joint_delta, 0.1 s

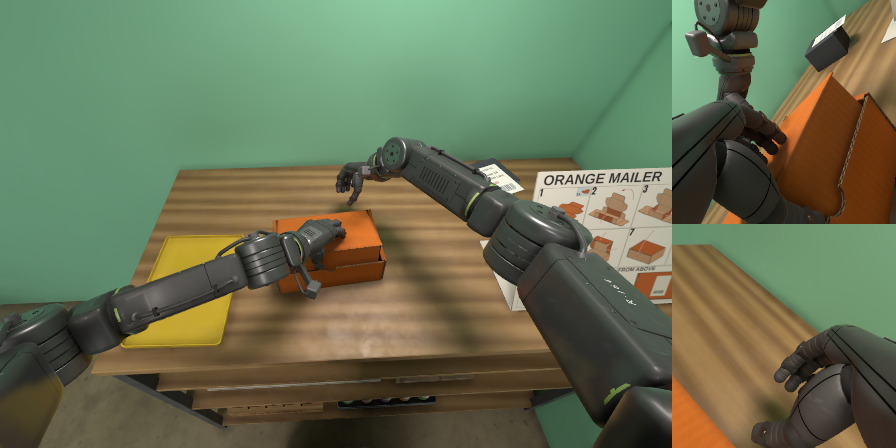R joints 67 16 -73 45 90 -44 -2, 680 -55 100, -15 34 -93, 91 41 1, 37, tips 13 12 105, 17 62 105, 3 62 105, -11 63 103, -23 64 91. L joints 46 34 -73 111 17 -47 45, 504 -12 111, 27 -21 -94, -73 59 -34, 64, tips 15 -2 105, 17 -80 105, 4 -77 105, -10 -71 102, -23 -74 92. Torso joints 804. Base. Head -3 49. Camera 132 -5 631, 65 -3 -76, -5 -100 0

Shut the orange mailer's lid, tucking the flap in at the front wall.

R504570499609445561576496t500504500i500500500m500500500r500500500l500500500 L526495485499557456482506t499506500i499496501m500495500r500491500l500495498 B500500500
